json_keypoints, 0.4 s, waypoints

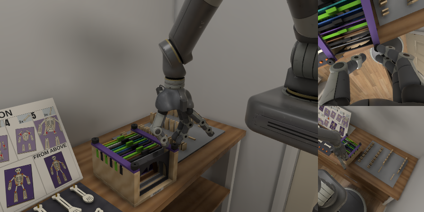R 352 223 178, -1 -2 -100, -27 -96 3, 26, tips 0 -26 176, 30 24 178, 0 23 178, -30 124 157. Base. Camera -159 740 559, 70 -62 -35, -65 -76 4
{"arm": {"points": [353.4, 225.4, 298.4, 358.5, 244.6, 177.9, 346.2, 200.5, 179.1], "thumb": [0.0, -25.9, 176.1], "index": [30.3, 23.9, 178.0], "middle": [0.0, 23.3, 177.9], "ring": [-30.3, 124.3, 156.9]}, "base": [0.0, 0.0, 0.000]}

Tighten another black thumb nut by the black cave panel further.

{"arm": {"points": [355.0, 201.3, 294.9, 358.1, 220.0, 174.2, 350.5, 174.3, 175.8], "thumb": [0.0, -26.5, 176.1], "index": [30.3, 24.2, 178.3], "middle": [0.0, 23.0, 177.7], "ring": [-30.3, 124.0, 157.2]}}
